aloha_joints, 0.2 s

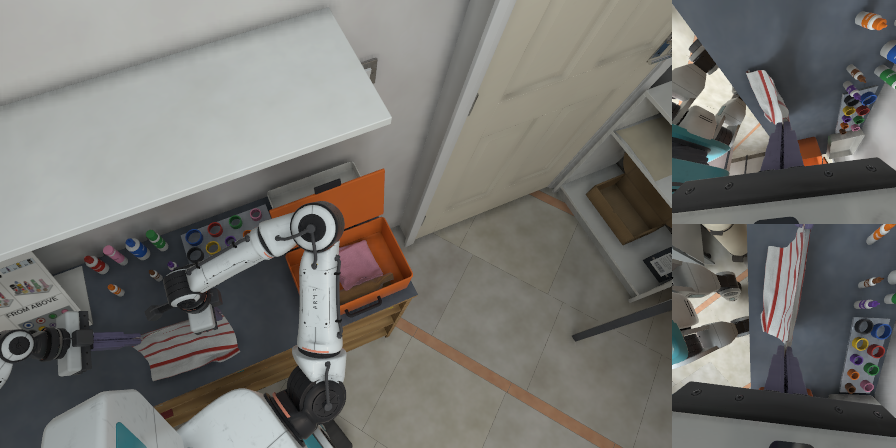R joints 130 38 -126 123 112 -68 4, 363 -164 187, 1 -1 -100, 92 -40 1, 2. L joints 106 31 -114 91 139 -60 106, 443 22 187, -22 -53 -82, 91 -42 3, 2. Torso joints 357. Base. Camera -14 -242 1281, 31 -26 -91, -65 -76 -1
[1.855, 0.545, -1.983, 1.582, 2.418, -1.042, 1.842, 0.02, 2.265, 0.669, -2.195, 2.154, 1.949, -1.182, 0.077, 0.02, 0.357, 0.000, 0.000, 0.000]

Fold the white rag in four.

[1.820, 0.498, -1.976, 1.494, 2.424, -1.054, 1.808, 0.02, 2.236, 0.676, -2.210, 2.102, 1.923, -1.184, 0.031, 0.02, 0.357, 0.000, 0.000, 0.000]
